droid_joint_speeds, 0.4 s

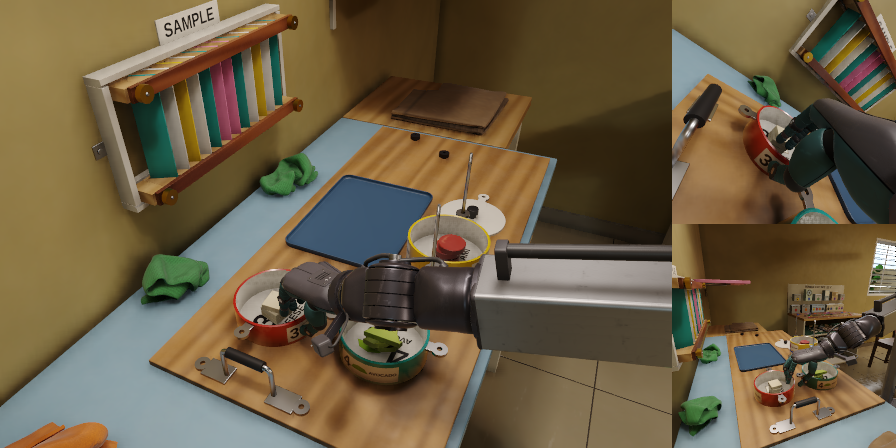R joints 18 76 259 -45 -29 55, 871 -320 63, 25 -23 -94, 70 -63 34, 27, tips 15 27 122, 21 68 123, 4 68 123, -12 69 119, -27 70 107. Torso joints 694. Base. Camera 758 237 640, 7 -81 -58, -100 -7 -2

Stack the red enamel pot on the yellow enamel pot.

[0.00, -0.07, 0.013, -0.09, 0.05, 0.10, 0.72, 0.000, 0.000, 0.000, 0.000, 0.000, 0.000, 0.000, 0.000, 0.000, 0.000, 0.000, 0.000, 0.000, 0.000, 0.000, 0.000, 0.000, 0.000, 0.000]
